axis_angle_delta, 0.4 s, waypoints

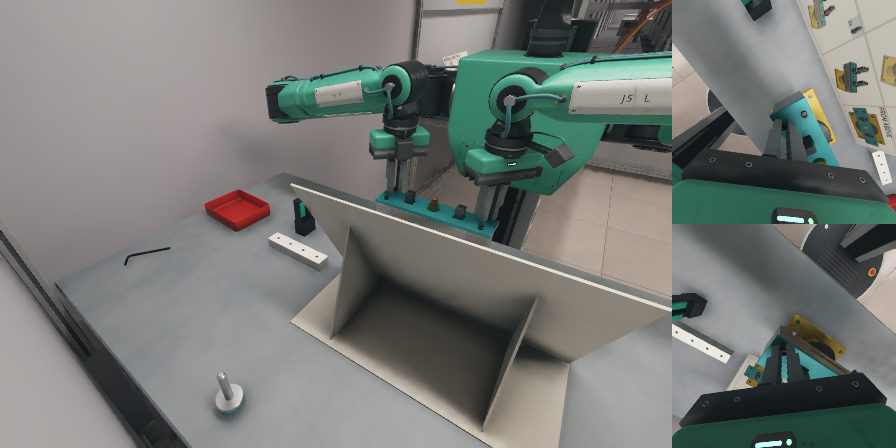R 416 -165 155, 0 -1 -100, -71 70 0, 8. L 418 31 155, 0 0 -100, 77 -64 0, 8. Base. Camera 992 121 474, -66 -52 -55, -60 80 -2

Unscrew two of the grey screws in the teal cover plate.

right position: 0.0 0.0 0.0; rotation: 0.00 0.00 1.00 11.4; gripper: 0.0
left position: 0.0 0.0 0.0; rotation: 0.00 0.01 1.00 11.7; gripper: 0.0
base: 0.0 0.0 0.0
